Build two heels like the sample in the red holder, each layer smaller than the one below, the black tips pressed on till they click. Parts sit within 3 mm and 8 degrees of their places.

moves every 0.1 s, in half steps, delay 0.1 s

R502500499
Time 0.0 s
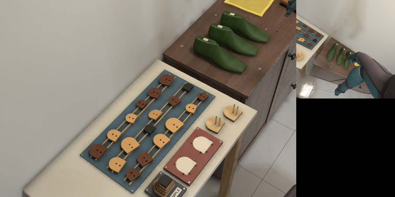C552 R616723502500600500431500572096t515488623i521606624m504606625r487607622l472604602e662625413

B502503501
B508511504
B516522509
B524533514
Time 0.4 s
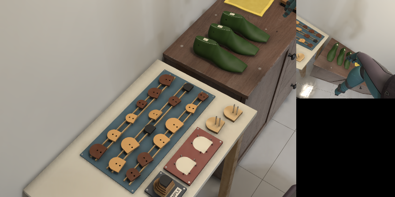C552 R613723501500600500430500572096t515488623i521606624m504606625r487607622l472604602e660625413

B530542517
B534548519
B536552521
B537554522
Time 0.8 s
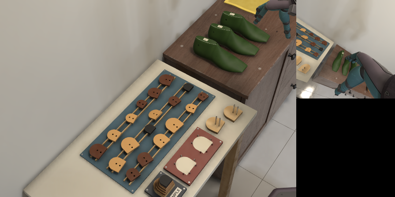C552 R585723494500600500427500568096t515488623i521606624m504606625r487607622l472604602e639625409

R502498499 B537552521
B534548519
B529541517
B523532513
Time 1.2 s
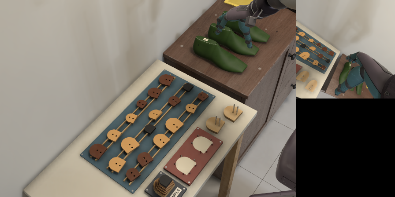C552 R553723485500600500423500563096t515488623i521606624m504606625r487607622l472604602e612625403

B516522509
B508511505
hold
hold
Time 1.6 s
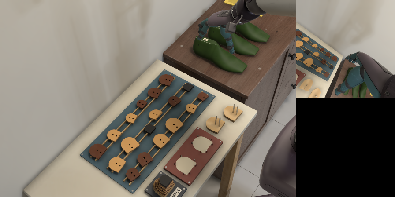C552 R541723480500600500421500562096t515488623i521606624m504606625r487607622l472604602e600625399

hold
hold
hold
hold
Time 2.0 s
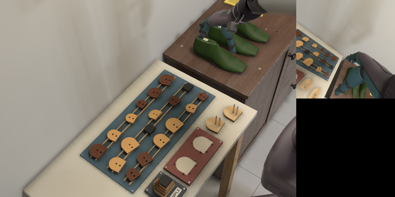C552 R542723480500600500421500562096t515488623i521606624m504606625r487607622l472604602e600625399

hold
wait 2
Ri501500500r500487501l500497502
Ri502500500m501500500r500460494l502476507
Ri502500500m502500500r502440468l506444494
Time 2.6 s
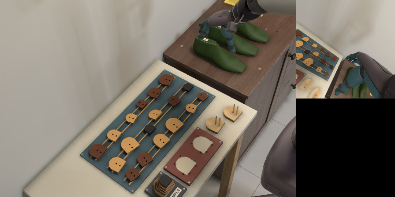C552 R542723480500600500421500562096t515488623i522605624m504606625r487597623l472602604e600625399

Rm502500500r503451451l507440465
Rr503478455l504465454
Rr501496477l501493468
Rl500501487
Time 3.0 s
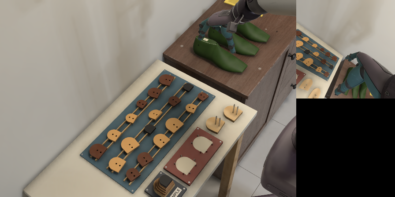C552 R542723480500600500421500562096t515488623i523606624m506606625r490540571l478537568e600625399

Rr500500498
R502500499r500500498l501500498
R504506500
R507518501501500497500l500501499
R510530504500500494500
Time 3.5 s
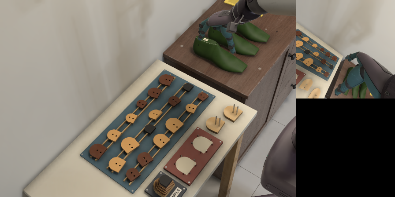C552 R542723480500600500421500562096t515488623i523606624m506606625r490540566l479539560e600625399

R515544505501500491500
R519558505500502489500e486504536
R525570503500502489500e487506544
R531582503500502489500e491508553
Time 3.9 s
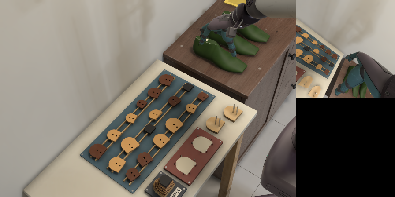C552 R544729481504600500421503562096t515488623i523606624m506606625r490540566l479539560e598626402

R534588499498502490500e492510561
R538594493496502489500e497514568
R541596488496500489500e504516576
R540598482496500491500e515520580
